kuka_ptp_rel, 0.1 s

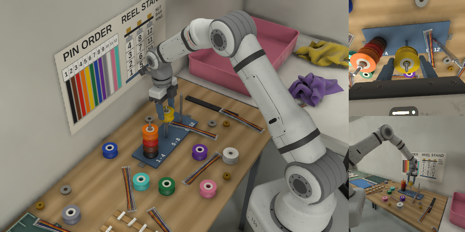R joints 71 47 86 -2 54 -16, 242 -559 921, -7 10 -99, -81 -59 0, 55. Torso joints 549. Base. Camera 627 495 1896, -27 -70 -66, -93 36 1

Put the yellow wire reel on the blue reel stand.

PTP_REL {A1 -0.44, A2 2.78, A3 -3.74, A4 -1.04, A5 4.77, A6 0.86}
GRIP(51.4)
